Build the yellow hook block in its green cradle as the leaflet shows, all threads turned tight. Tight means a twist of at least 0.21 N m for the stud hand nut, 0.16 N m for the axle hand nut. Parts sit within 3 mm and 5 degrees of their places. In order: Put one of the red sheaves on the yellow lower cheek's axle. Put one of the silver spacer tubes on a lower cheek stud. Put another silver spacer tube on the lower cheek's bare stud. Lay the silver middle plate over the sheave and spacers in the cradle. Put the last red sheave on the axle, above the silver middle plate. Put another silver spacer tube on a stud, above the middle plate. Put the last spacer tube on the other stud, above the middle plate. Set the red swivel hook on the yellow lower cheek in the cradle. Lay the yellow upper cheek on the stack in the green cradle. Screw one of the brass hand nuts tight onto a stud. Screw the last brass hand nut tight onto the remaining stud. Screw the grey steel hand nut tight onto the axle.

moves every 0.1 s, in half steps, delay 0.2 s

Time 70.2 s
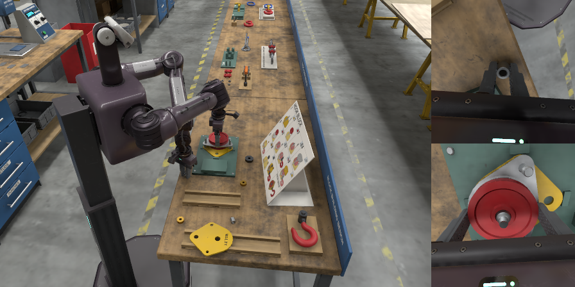C537 R502754597500600500488499401110e497655529 L464765541500600500420500560019e451653599

hold
hold
R498488497
R498476497500500500460
R498460497500500500460
R497450490500500500460
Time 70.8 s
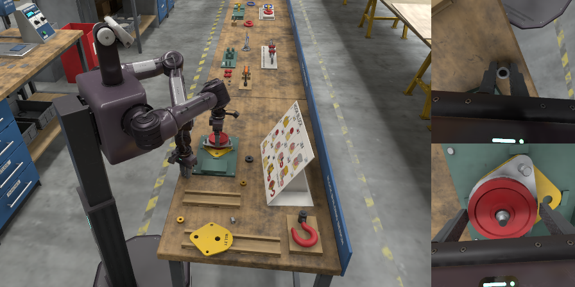C537 R502752597500600500488500401110e498653528 L464765541500600500420500560019e451653599

R500452470499502498500
R502462446497506500460
R504476419493512498460
R506488398489520496466e532480443
R506500388484528495500e519470456
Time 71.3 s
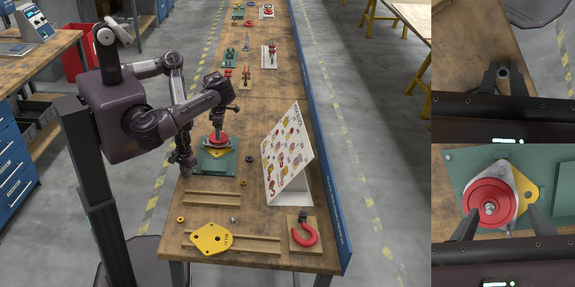C537 R503742586501600497483498401060e504646518 L464765541500600500420500560019e451653599

R506504388480536493500e509466466
R504510389477538490500e507474472
R506512388478538487500e508486474
R506514388479538486500e505484476 L497490500
R506514388479538486500e506490475 L498478501
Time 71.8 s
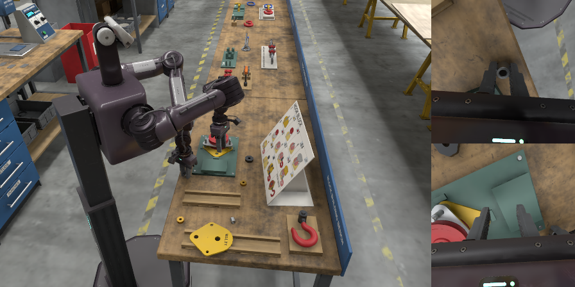C537 R506744552507597477449483416040e509638507 L464765540500600500420500560019e451653599

R506512388480536483500e511502472 L502462506
R507512390480536480500e506498481 L506450515500502500500
R507514390480536480500e502492486 L515446536500510500500
R506512391480534477500e505500484 L523450558500520500500
R506512391482534476500e508512481 L531458574500528500500
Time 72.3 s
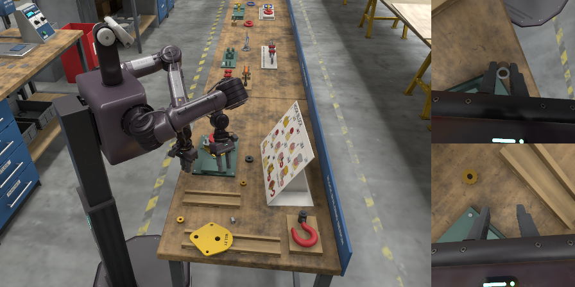C537 R509748524511590458423481440040e511636499 L466754544500600500422500562019e448645604

R504514392482532476500 L535466584500532500500
R506514391482530476500 L539474588500534500500e462460539
R505516394485526476500 L539480588500534500500
R505518406488520481500 L538482587502534499500
R503520420492514486500 L536482585502532499500
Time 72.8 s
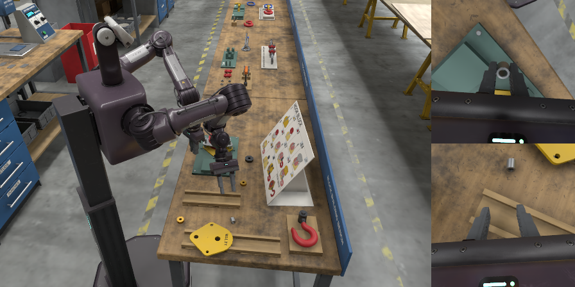C537 R511752494516579441406494467040e514640492 L476746567500600500444500583019e437634615

R500520437496508491500e511530462 L532484576500528500500
R500518453e510532457 L526488565500522500500
R500516473499500498500e506524478 L521490552502514499500
R499512488e502518496 L517490540502508499500
R498506497 L509494528
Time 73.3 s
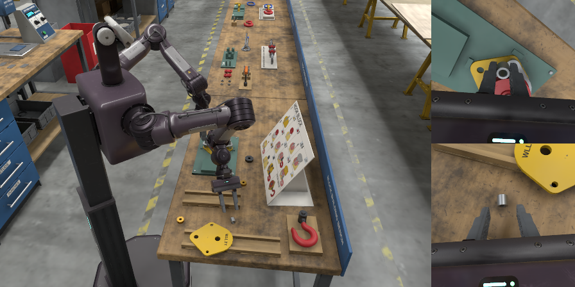C537 R513758478517576437403500474040e517647482 L485742587500600500464500593019e432630620

L503496518
Le500510507
L498498501
hold
hold
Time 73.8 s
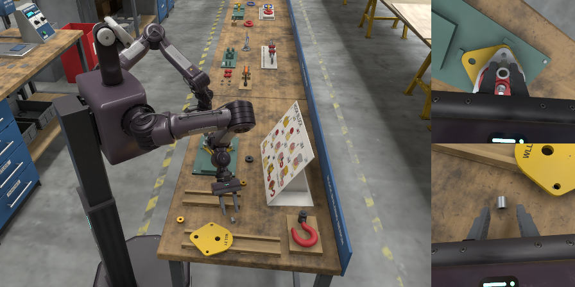C537 R513759478517575437403500474040e517648482 L486741591500600500466500594019e431631621

hold
hold
R497498502
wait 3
R501504494497500500500 L496506501497500500500
R503512488494498499500 L497514502
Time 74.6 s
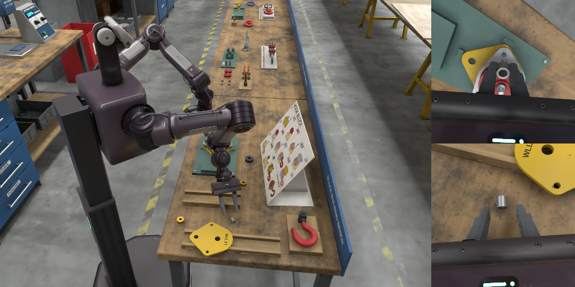C537 R513759478517575437403500474040e517648482 L486742591500600500466500594019e431631621

R502516483490498497500e503532510 L497518502
R503518480489498496468e503536510 L498520501
R504514482492498496500e502526509 L497522500
R503510488494498499500e501518504 L497526500e510526503
R500506493 L497530500e507540510
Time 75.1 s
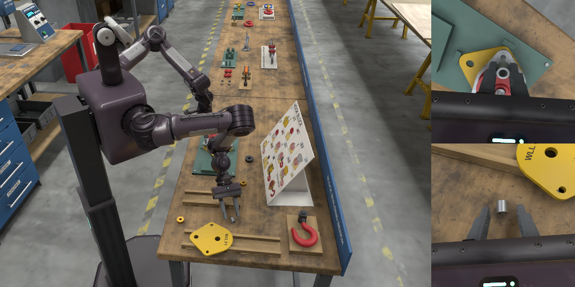C537 R514763474520570432404500473040e517654484 L486746591500600499466501594019e432634622

L497530500
R497498500 L497522500
L497514500500500500511
L497506500
hold
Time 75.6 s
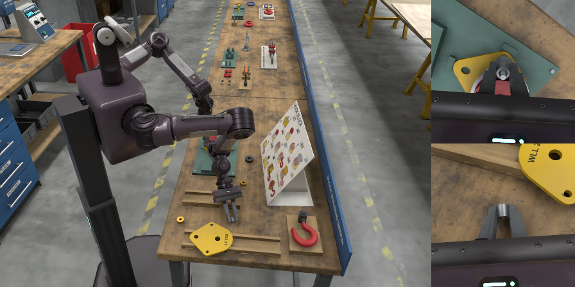C537 R515764473520569431404500472018e517656484 L486754591500600499466501594019e433641623

hold
hold
hold
hold
hold
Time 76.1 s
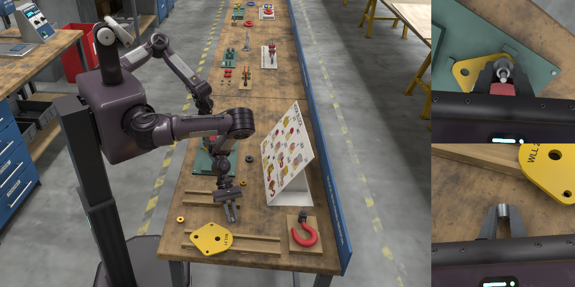C537 R514764473520569431404500472018e517656484 L486754591500600499466501594030e433641623

R497498500504500499500 L498490501
R497496500508500501500 L497480500
R497492500516500505500 L496466501
R497490500523500508500 L494458502
R497488500532500509500e487470392 L490460510
R497488500537500510500e472478363 L481470522
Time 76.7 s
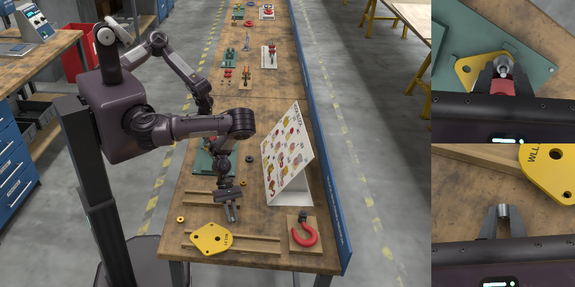C537 R515763473518576437404500472018e517651474 L486749592500600499466501594030e431637624

R497488500540500510500e453492348 L468482541
R497490502540500510500e432516343 L460492557e456500535
R495494504541500512500e414542349 L459502558e454514539
R497496502541500512500 L461510554e463514530
R498498501542500509500 L471518542503500500500e478518521
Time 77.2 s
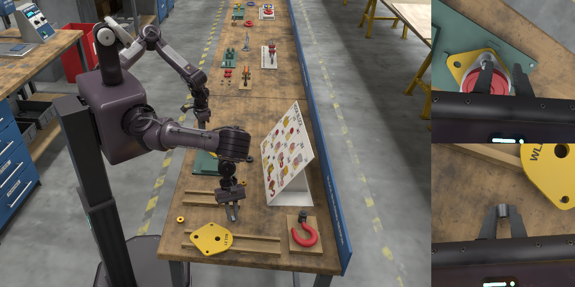C537 R514761473509595469404500472018e502652432 L479743601500600499466501594030e420635632

R497500500542500509500e398552417 L480522527e486522515
R496500498541500512500 L488518514e494526512
R496498495540500513500 L495514506e499524508
R501496502540500510500e441510472
R498500501540500510500
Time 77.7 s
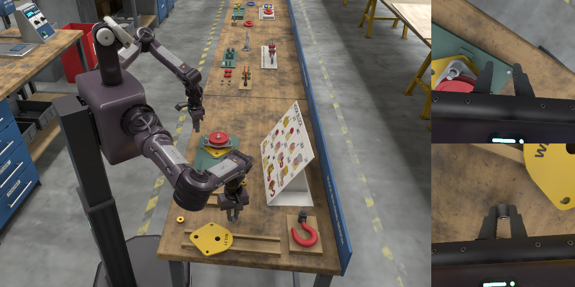C537 R514761473498600507404500472018e476664410 L474748609500600500466500594030e416640636

R496502501541500512500e468492487
R498504501543500510500
R497508500541500512500
R497510502538502511500e512492503
R497508502534500509500e525486506
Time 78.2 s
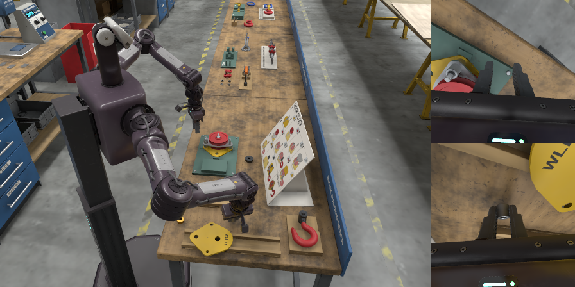C537 R515762473487588545404500472018e468664407 L474749609500600500466500594030e415641636

R496506501528500507500e522488509
R496504501518500504500 L496500501
R496500501511500502522
hold
R497500500
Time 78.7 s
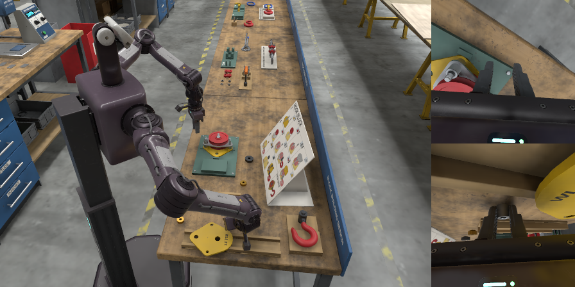C537 R514764473481573566404501472018e471661408 L474749609500600500466500594030e415641636

hold
hold
hold
R497498502
R497498502493500498500
R498498501485500496500
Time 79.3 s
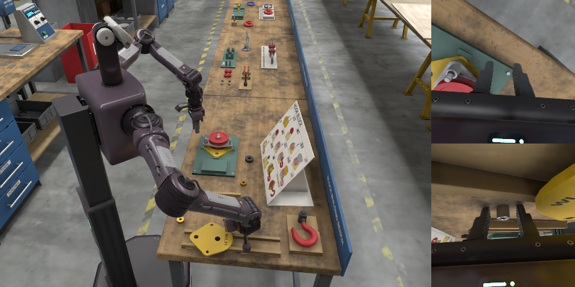C537 R514764473481572567404501472040e471661408 L474749609500600500466500594030e415641636

R497498500472500493500
R497498500463500490500
R497498500462500489500
R498500501462500489500
R498500501459500488500
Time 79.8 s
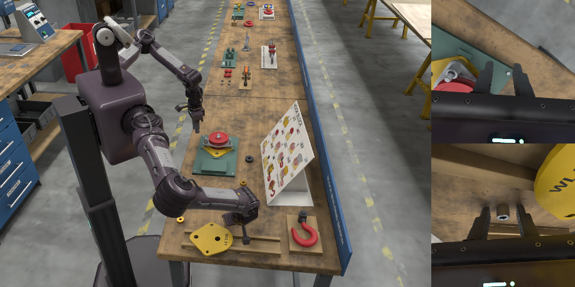C537 R514764473486586549404500472040e470661408 L474749609500600500466500594030e415641636

R498502501459500488500
R497504500460500490500
R497502500462500489500
R497502500470500490500
R497500500479500496500
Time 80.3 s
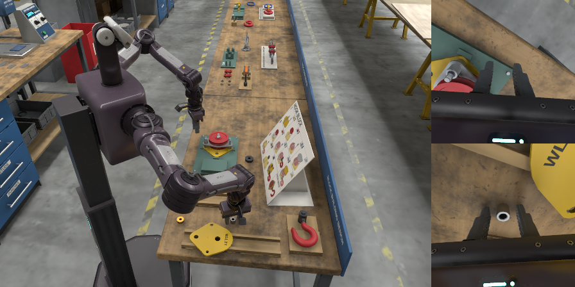C537 R514765473496599513404500472040e480660412 L474749609500600500466500594030e416641636

R497500500489500498500
hold
hold
hold
R499496498500500500468
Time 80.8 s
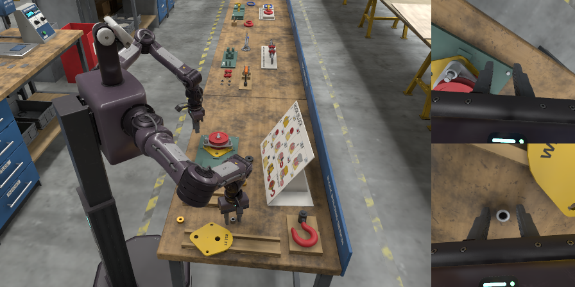C537 R514765473500600500404500472040e485660415 L474749609500600500466500594030e416641636

hold
R500498500
hold
hold
hold
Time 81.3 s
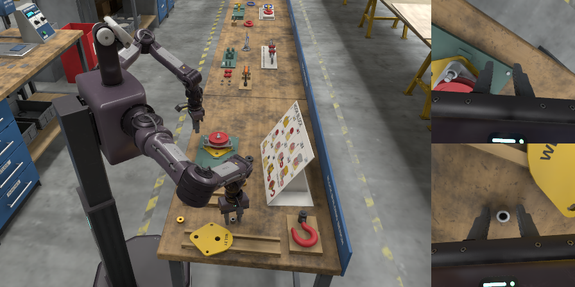C537 R515765473500600500404500472039e484660415 L474749609500600500466500594030e415641636

hold
hold
R497486500
R497476502
R498470517
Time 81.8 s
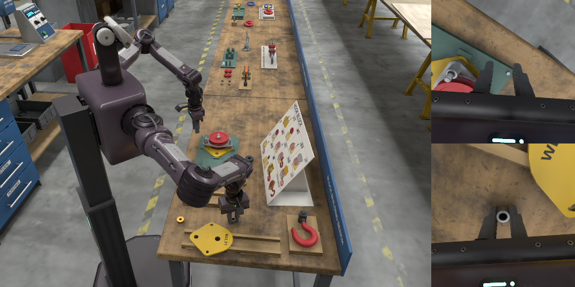C537 R515765473500600500404500472018e484660415 L474749609500600500466500594030e415641636

R499468536
R500470563500496500500
R499472586500492500500
R500474600500486500500
R500478607500480500500
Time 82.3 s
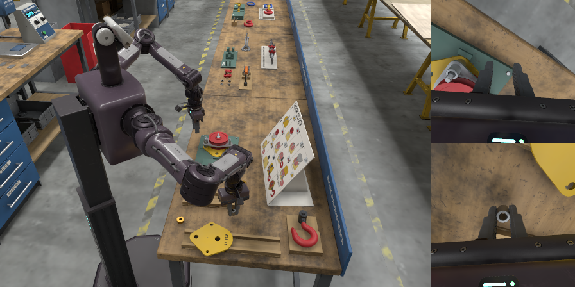C537 R515757483500600500405500470018e492660421 L473749609500600500466500594030e416641636

R499480608500478500500e578490594
R500482610502476499500e568488601
R500482610502476499500e558490604
R499484608500476500500e549492606
R499484608500476500500e539478616
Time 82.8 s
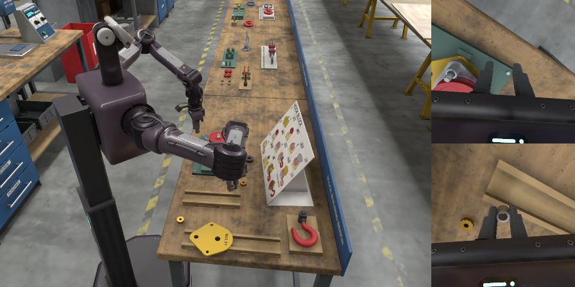C537 R515752516500600500413500450018e511658447 L474749609500600500466500594030e416641636

R500484607500476500500e530474613
R502484609502476499500e518474614
R499484608502476499500e508472611
R500484607500476500500e498480611
R500482607500476500500e490490610
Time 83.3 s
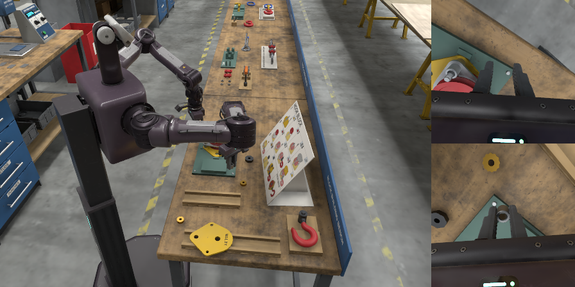C537 R515748543500600500426500433018e517651478 L474749610500600500466500594030e416641636

R500484607502476499500e484496602
R501484604502478499500e475498604
R501486594500484500500e471502594
R500486583502490499500e468504584
R499490566502494499500e469502568
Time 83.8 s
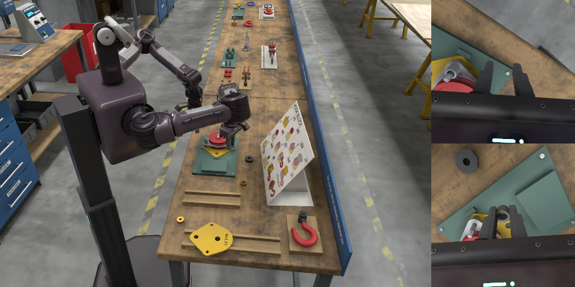C537 R516744573500600499442500419018e512649506 L473749610500600500466500594030e415641636

R500492550
R501492532
R500494517
hold
hold
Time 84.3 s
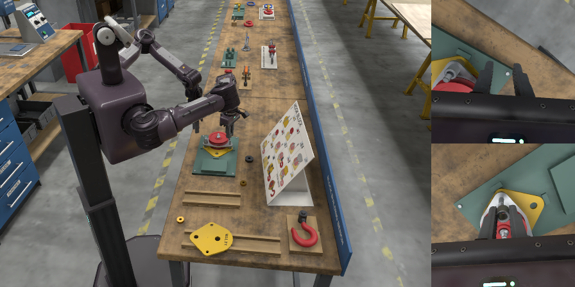C537 R516742588501600500445500416018e505650518 L473749610500600500466500594030e415641637

hold
hold
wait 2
R499500496
R500500493
hold
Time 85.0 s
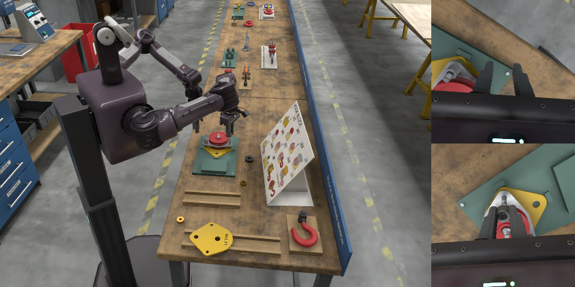C537 R516742588501600500445500417018e505650518 L473749610500600500466500594030e415641637

hold
hold
R500506497501498502500
R500514497
R499518496
R498518497500500500500
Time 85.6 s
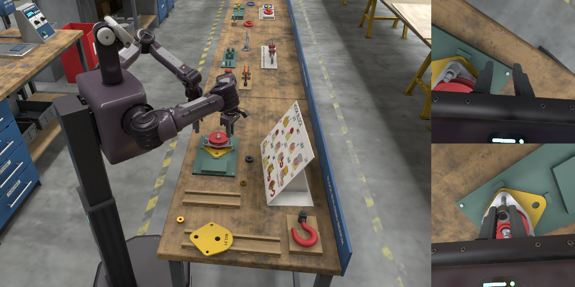C537 R516743588500600500446500416018e506651518 L473749610500600500466500594030e415641637

R498522497
R499526498
R500530497
R500530497
R500522497
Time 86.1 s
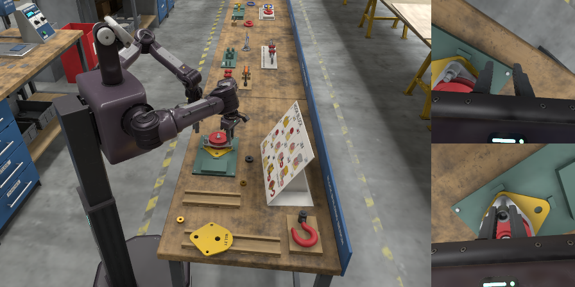C537 R516750588499600500446500416018e505655519 L473749610500600500466500594030e415641637

R500514497500500500512
R500506497
hold
hold
hold
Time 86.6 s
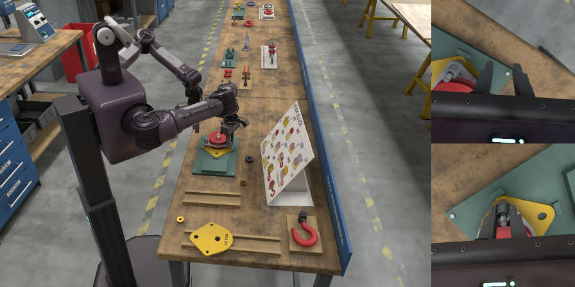C537 R516755588500600500446500416019e505657520 L473749610500600500466500594030e415641637

hold
hold
R498498497
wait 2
R498488497
R498474497
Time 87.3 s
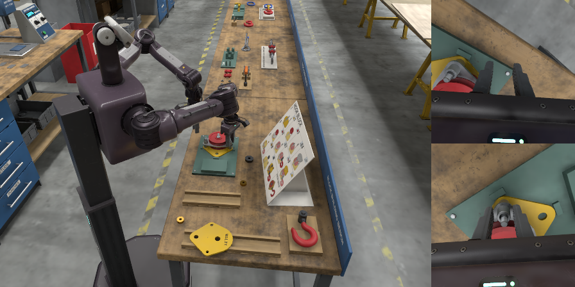C537 R516755588500600500446500416030e505657520 L473749610500600500466500594030e415641637

R499460496
R497454490500500500540
R492458476500500500540
R489468456500500500540
R484484429500502500540e529480436
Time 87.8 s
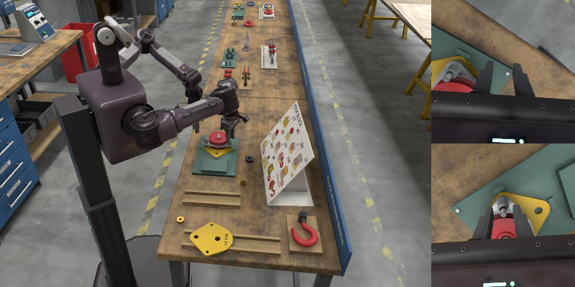C537 R516746587500600500446500416030e507652516 L473749610500600500466500594030e415641637

R480492407500502500540e530474423
R475498396500504500540e527474412
R474502392500504500540e521484412
R474504392498504501538
R478502394498506501500
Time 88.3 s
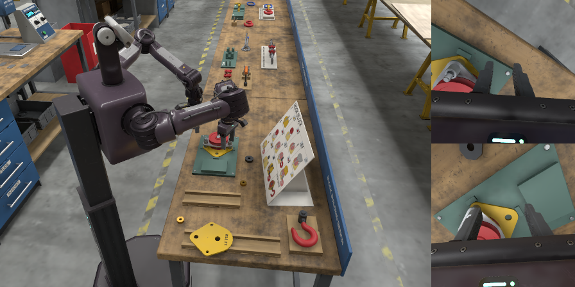C537 R511743562500600501443501418087e515645493 L473749610500600500466500594030e415641637

R485504394498508501500
R494504392500508500500
R505504394500506500500e489500398
R516502395500506500500
R528502397498508501500
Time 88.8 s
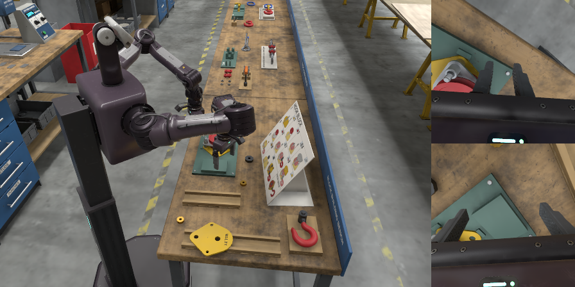C537 R508744535500600501439501421110e515646465 L473749610500600500466500594030e415641637

R538502401498508501500
R548502407500506500500
R553502408499506498500
R558504411497508500500
R565502416497508500500
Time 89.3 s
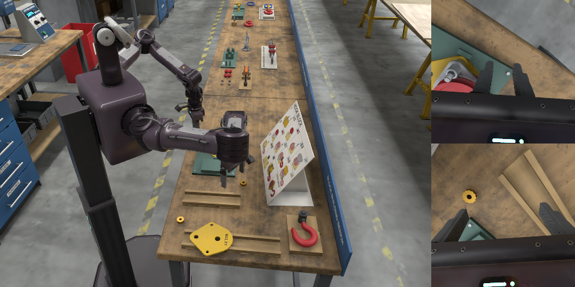C537 R521745506500600501433500426110e506650438 L474749609500600500466500594030e415641636

R570500423500506500500
R574500425500506500500
R575502426499508498500
R576502428499508498500
R577500430499508498500e507492510
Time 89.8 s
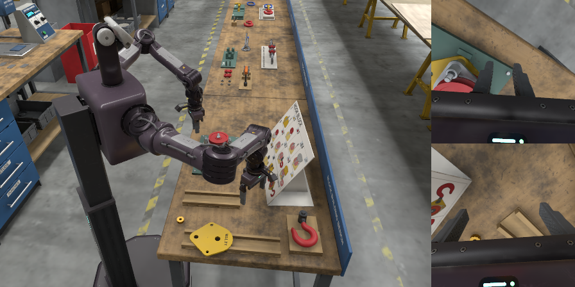C537 R541746484499600500428500431110e499654428 L474749609500600500466500594030e415641636

R576500431499506498500
R576498431499506498500
R573500430
R567500440500504497500
R558500447
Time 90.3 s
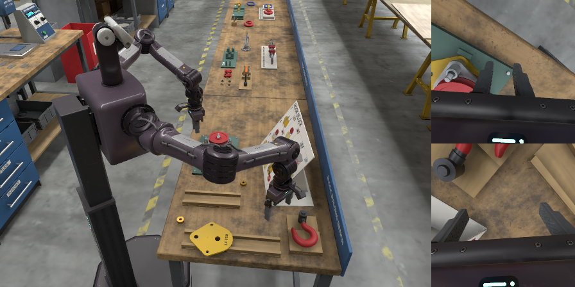C537 R561747466499600500424499435110e502653432 L474749609500600500466500594030e415641637

R545498456
R535498466
R522498479
R510498487
R504496495
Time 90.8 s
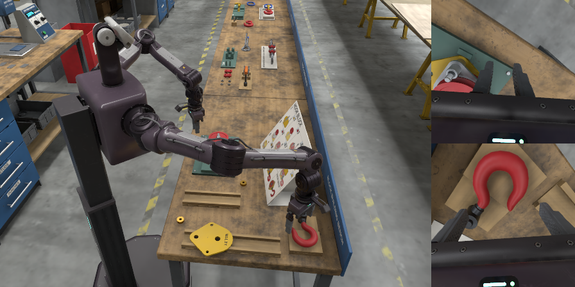C537 R576748454500600500423500436110e506653438 L474749609500600500466500594030e415641637

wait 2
R496498501
hold
R495498504
R494498505
hold
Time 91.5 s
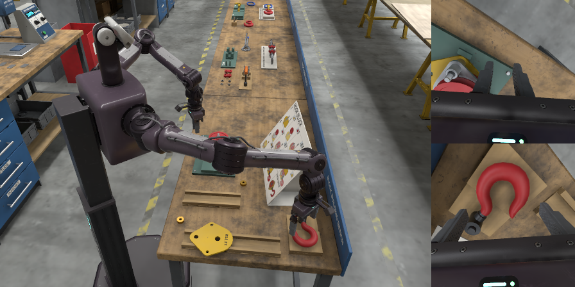C537 R577748453500600500423500436110e507654439 L474749609500600500466500594030e415641637

hold
R497504500
R497514500498502501500
R497530500
R496540501
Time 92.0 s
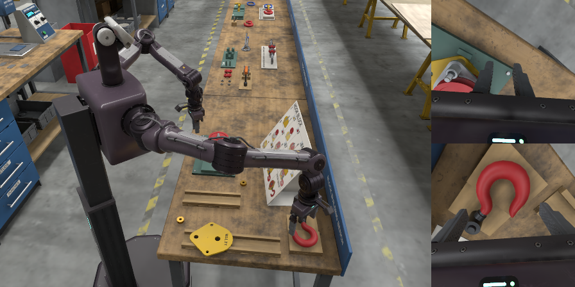C537 R576749453500600500423500436110e507654440 L473749609500600500466500594030e415641637

R496538501
R496530501500500500460
R496518501
R496510501
hold
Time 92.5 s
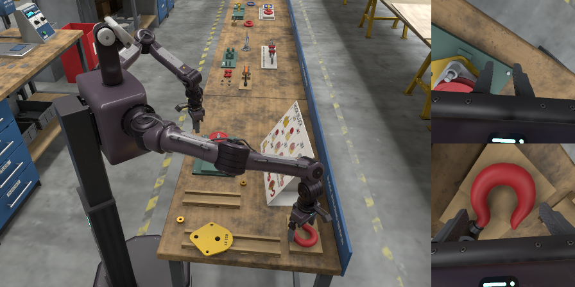C537 R576758453499600499423499436110e509658442 L474749609500600500466500594030e415641637

R497498500
hold
hold
hold
hold
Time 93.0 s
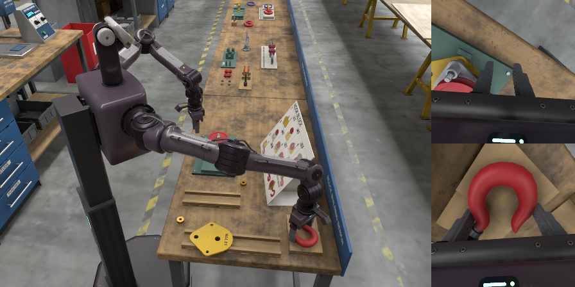C537 R576760454499600500423499436089e509658443 L474749609500600500466500594030e415641637

R497486500
R494476502
R481468512
R462466523
R444456532
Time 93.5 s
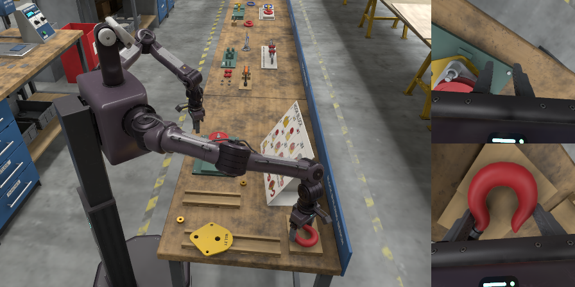C537 R574757454499600499423498436089e508657440 L474749609500600500466500594030e415641637

R433450540
R424454549
R419460558
R418466567
R422474576
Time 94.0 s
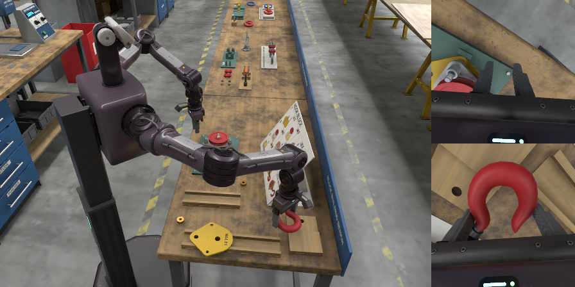C537 R557748465499600499423499436089e498656427 L474749609500600500466500594030e415641637

R425482584
R429488588
R433490590
R434492592
R434494592e536488545
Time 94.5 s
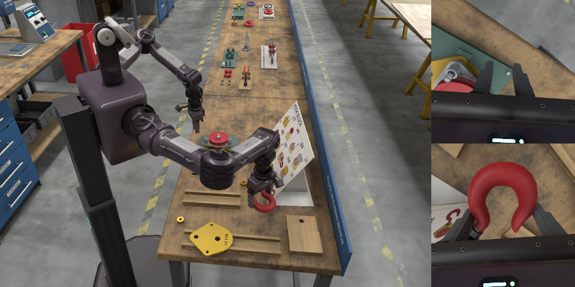C537 R537745487499600499423499437089e499655429 L474749609500600500466500594030e415641637

R436492591e539486556
R436492591e541486564
R438492591e540492570
R438492591e539490578
R440492593e536492585
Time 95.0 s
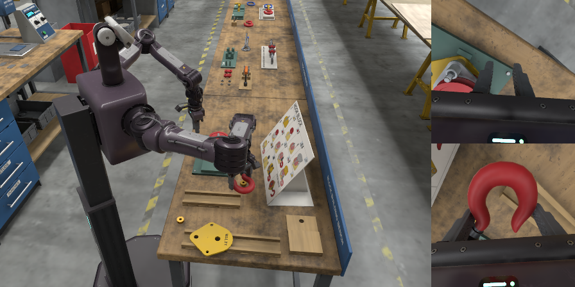C537 R520745512499600499423499437089e509653444 L474749609500600500466500594030e415641637

R440492593e532492596
R440494593e525480606
R444494595e517478610
R450494593e509494606
R456496585e502504596
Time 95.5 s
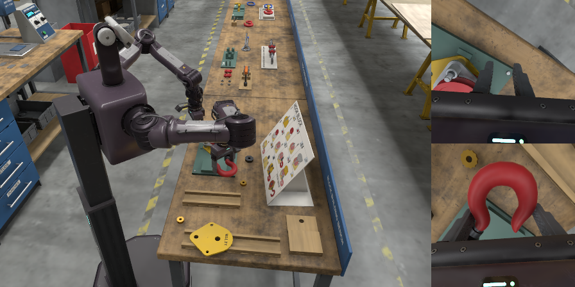C537 R504746538499600499423498436089e517649471 L474749610500600500466500594030e415641636

R462496576502502499500e494496589
R470496560e489484576
R479496546e489484556
R488494527e492492533
R493492518e496502521
